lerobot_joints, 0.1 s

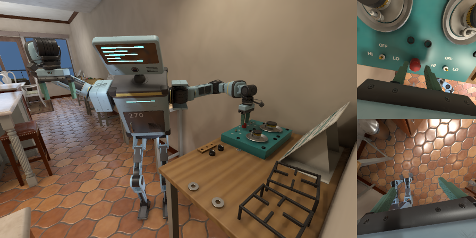R joints 7 123 57 108 -49 106 -134, 374 -324 1196, 0 0 -100, 0 -100 0, 110. L joints 115 126 -82 107 94 -94 -165, 176 666 944, 0 0 -100, 57 -83 0, 42. Torso joints 384. Base. Camera 1129 181 1343, -94 5 -35, 6 100 -2
{"right_j1.pos": 7.3, "right_j2.pos": 123.2, "right_j3.pos": 57.1, "right_j4.pos": 107.6, "right_j5.pos": -49.4, "right_j6.pos": 106.4, "right_j7.pos": -134.0, "right_grip.pos": 100, "left_j1.pos": 114.9, "left_j2.pos": 126.0, "left_j3.pos": -82.4, "left_j4.pos": 106.7, "left_j5.pos": 93.5, "left_j6.pos": -94.0, "left_j7.pos": -164.7, "left_grip.pos": 38, "t1.pos": 384.3, "forward.pos": 0.0, "left.pos": 0.0, "turn_left.pos": 0.0}

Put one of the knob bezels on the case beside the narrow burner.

{"right_j1.pos": 7.4, "right_j2.pos": 123.3, "right_j3.pos": 57.2, "right_j4.pos": 107.4, "right_j5.pos": -49.4, "right_j6.pos": 106.5, "right_j7.pos": -134.0, "right_grip.pos": 100, "left_j1.pos": 114.3, "left_j2.pos": 122.8, "left_j3.pos": -79.2, "left_j4.pos": 108.5, "left_j5.pos": 94.8, "left_j6.pos": -96.3, "left_j7.pos": -159.4, "left_grip.pos": 38, "t1.pos": 383.4, "forward.pos": 0.1, "left.pos": 0.1, "turn_left.pos": 0.0}
